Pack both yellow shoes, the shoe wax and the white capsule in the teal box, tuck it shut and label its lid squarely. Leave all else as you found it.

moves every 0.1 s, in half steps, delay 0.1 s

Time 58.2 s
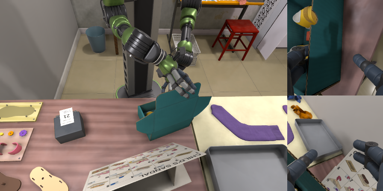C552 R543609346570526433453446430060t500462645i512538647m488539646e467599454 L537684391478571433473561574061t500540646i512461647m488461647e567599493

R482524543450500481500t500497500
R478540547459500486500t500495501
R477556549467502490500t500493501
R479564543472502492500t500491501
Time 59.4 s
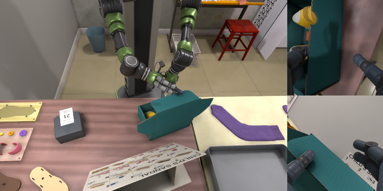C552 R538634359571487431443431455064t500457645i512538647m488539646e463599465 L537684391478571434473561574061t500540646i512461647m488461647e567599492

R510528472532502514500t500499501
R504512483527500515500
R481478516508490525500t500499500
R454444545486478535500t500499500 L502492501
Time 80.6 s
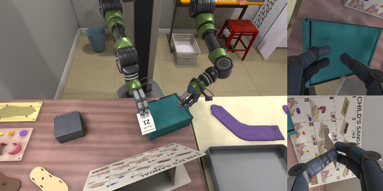C552 R511644342535531412512405471000t500496642i512507646m488506646e462599464 L552661363463590479418457462016t500517645i512484646m488484646e574593463

R624516555500496500500
R586530594
R536542625
R501544632
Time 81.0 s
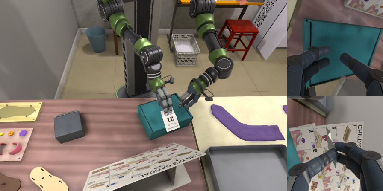C552 R530647349536531412512405471000t500496642i512507646m488506646e461599462 L552661363463590479418457462016t500517645i512484646m488484646e574593463

R487532596t500519490m500475485
R490516549
hold
hold
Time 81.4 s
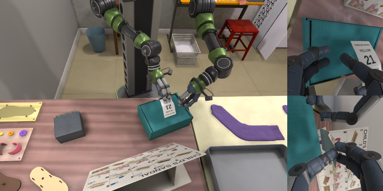C552 R530653367536531412512405472000t500496643i512507646m488506646e452597469 L552661363463590479418457463016t500517645i512484646m488484646e574593463

hold
R500512503499498502500 L491500498
R499524507497498503500 L480500493
R499532507498496506500t500519490i500474484 L473502488
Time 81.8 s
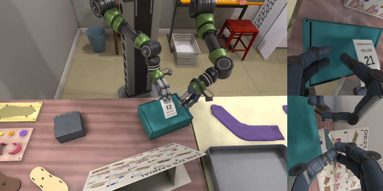C552 R530654367537531412512405471000t500496643i512507646m488506646e452597469 L552661363462590479418457462016t500517645i512484646m488484646e574593463

R499534504498496506500 L472502487
R500528503 L472504487
R500524503502498504500 L473502485500498500500
R498520509515500507500 L473502485
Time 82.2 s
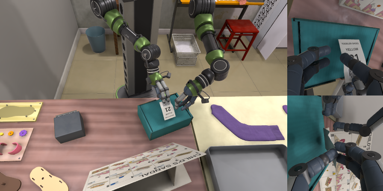C552 R530660367537531413516405473000t500496643i512507646m488506646e453598468 L547662360463590479418457462016t500517645i512484646m488484646e573592460

R494520513527500512500 L470502485
R494522516537500515500 L459510486
R494524516541500516500 L449518486
R498524512541500516500t500518491 L452528491
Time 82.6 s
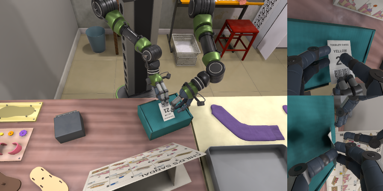C552 R529665369535547419523412459000t500496643i512507646m488506646e456598466 L541663357463590479418457462016t500517645i512484646m488484646e570590456

R498522506541500516500 L467534498
R500518500541500516500 L483532504500500500500
R501512498543500518500 L494528508
R503506497543500518500 L499524507
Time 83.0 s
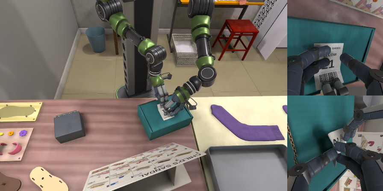C552 R529669370530566431530425441000t500496643i512506646m488506646e461599461 L535669356463590479418457462016t500517645i512484646m488484646e569588453

R503504497543500518500 L502520507
R505502494543500518500 L503518505
R505502491541500516500t500514493i500480488m500481489 L502516504i500497502m500496502
R504500495529500512500t500505498i500493497m500493497 Li500495503
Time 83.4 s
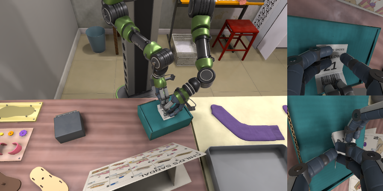C552 R529669370522584450536445425000t500496643i512507646m488506646e470599451 L536671357463590478418457462012t500517645i512488645m488488644e569587451

R500500503t500500499i500501500m500501500 L499514504i500493503m500493503
R495500512t500498500i500502500m500502500 Li500492504m500491504
R493498518t500497500i500503500m500503500 Li500490504m500490505
R491496526502500501500t500496500i500504500m500504500 Li500489505m500488505
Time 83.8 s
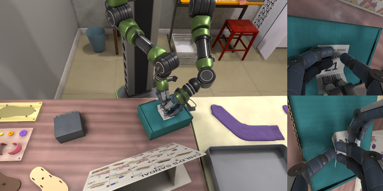C552 R529669370518590461539457418000t500493644i512509646m488508646e474599445 L536671357463590479418457462010t500517645i512490644m488490644e569588451

R488494529t500494500i500505500m500506500 Li500488505m500487505
R487492534t500492500 Li500486506m500486506
R486490535t500492500i500503500 Li500485506m500484506
R489492525t500496500 Li500483506m500483506
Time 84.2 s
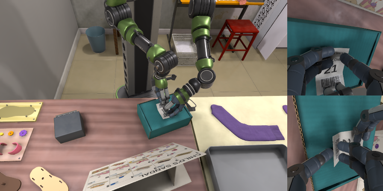C552 R528669374517591462539458418009t500487645i512513646m488513646e472599448 L536671356463590479418457462010t500517645i512490644m488490644e569588451

Ri500501501 Li500483505m500482506
Rt500501500 Li500483505m500482505
Li500482504m500481505
Rt500501501 Li500481504m500480505
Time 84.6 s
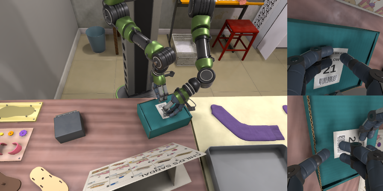C552 R526668377517591462539458418014t500483645i512515647m488514646e470599450 L535671356463590479418457462012t500517645i512488646m488488645e569587451

Li500480505
Li500480505m500479505
Li500479505m500478505
R501500498 Li500479505
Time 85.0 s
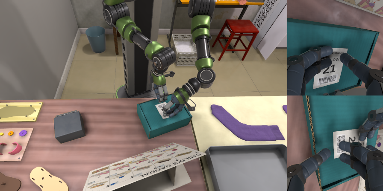C552 R526668377517591462539458418014t500484646i512515647m488514646e470599450 L535671356463590479418457462013t500517645i512487646m488487646e569587451

Li500478505m500477505
hold
R503500500 Li500478505m500477505
Li500477505m500476505
hold
R484500494493504496500 L504518508i500476505m500475505
R449498483482512490500 L504514508
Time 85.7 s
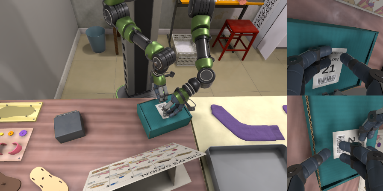C552 R527668376517591461539458418014t500484646i512515647m488514646e470599450 L535671356462590479418457462014t500517645i512486646m488486646e569587451

R417502472470514485500 L504510508i500476505m500475505
R402508461465510483500 L502508507m500475505
R413516466462504486500 L502508507i500477504m500476505
R441520479462502486500 L504508508
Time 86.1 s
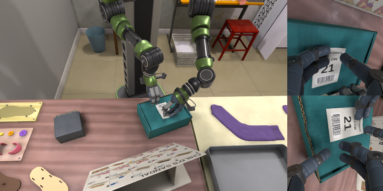C552 R513669371522581446529442424014t500484646i512515647m488514646e462599462 L534670356462590478418457462018t500517645i512482647m488482647e569588451

R470520493469502490500 L502510520i500481503m500479504
R490512499480500493500 L493512539501502498500i500484503m500481503
L486516556i500486503m500483503
Rt500496501 L479518568i500489502m500486502
